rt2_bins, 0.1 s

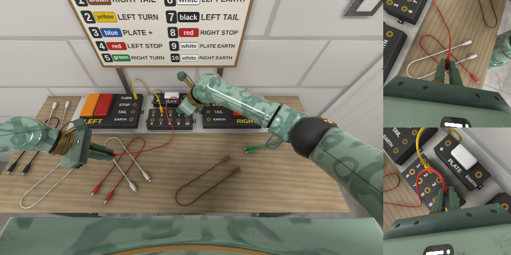R 541 44 64, 28 46 -84, 87 -50 2, 11. L 335 272 81, 10 -57 -81, -99 -17 0, 11. Base. Head 0 57. Camera 106 0 604, 54 0 -84, 0 -100 0

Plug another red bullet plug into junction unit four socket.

0 128 128 124 128 128 128 255 128 128 128 128 128 128 255 128 128 128 128 128
